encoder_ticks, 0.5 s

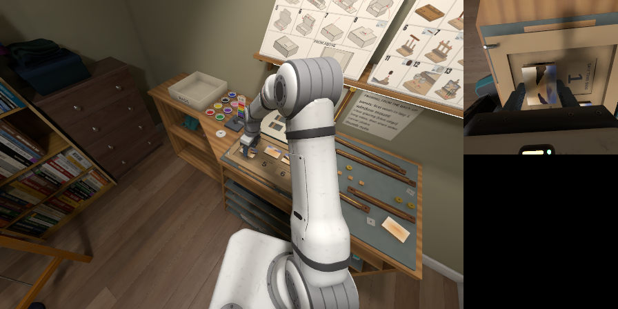R joints -28 39 101 0 40 135, 544 254 872, 0 0 -100, 95 -30 0, 57. Torso joints 501. Base. Camera -4 173 1526, 59 19 -78, 30 -95 0
1734,2494,3201,2052,2498,3583,57,501,0,0,2048

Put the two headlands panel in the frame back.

1734,2503,3202,2052,2489,3582,49,501,0,0,2048
